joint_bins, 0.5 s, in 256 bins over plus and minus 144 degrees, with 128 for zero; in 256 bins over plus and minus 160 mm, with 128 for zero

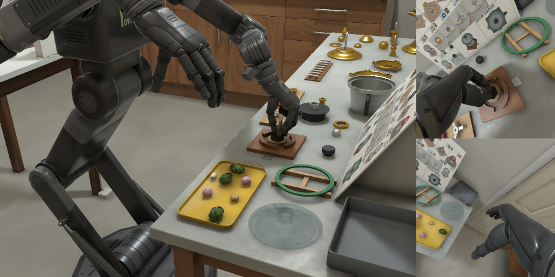R joints 51 76 -25 117 -107 86 -148, 424 -380 320, 0 0 -100, 100 0 0, 96, tips 15 -12 123, 21 106 124, 4 106 125, -13 107 122, -28 104 102. L joints 50 27 -69 105 28 -89 71, 448 73 49, -15 -1 -99, -99 -7 15, 0, tips 15 -38 124, 24 -53 125, 6 -53 125, -10 -42 56, -22 -42 50. Torso joints 339. Base. Camera 766 -984 584, -40 80 -46, 90 44 -3

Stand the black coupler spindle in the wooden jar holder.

128 128 128 128 128 128 128 255 128 128 128 128 128 128 128 128 128 128 128 128 128 128 128 127 129 127 130 124 129 130 0 128 128 128 128 128 128 128 128 128 128 128 128 128 128 128 128 128 128 128
